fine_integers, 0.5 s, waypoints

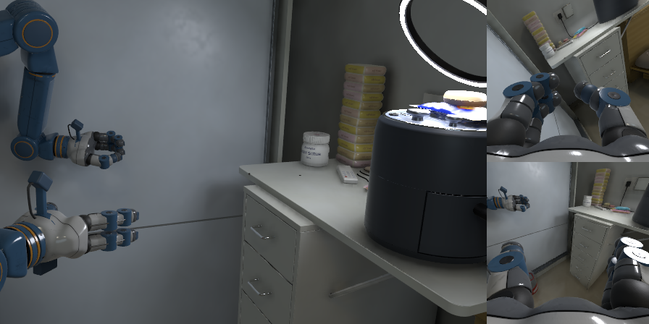R 389 -276 238, 68 73 -7, 73 -68 -1, 115, tips 0 -72 116, 15 70 117, -15 70 117. L 526 252 209, 93 -35 -7, -35 -84 -42, 18, tips 0 20 114, 15 -20 116, -15 -20 116. Camera 314 -992 516, 41 88 -25, 91 -41 5
38949,-27607,23793,-18086,-7702,-16782,11460,0,-7162,11576,1525,7044,11744,-1525,7044,11744,52602,25205,20941,-20847,8775,-21090,1755,0,2009,11436,1521,-2006,11642,-1519,-2006,11642

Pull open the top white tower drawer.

39023,-27616,19085,-18092,-7694,-16780,11460,0,-7162,11576,1525,7043,11744,-1526,7043,11744,52671,25236,16321,-20852,8784,-21080,409,0,1660,11321,1521,-1644,11548,-1519,-1644,11548
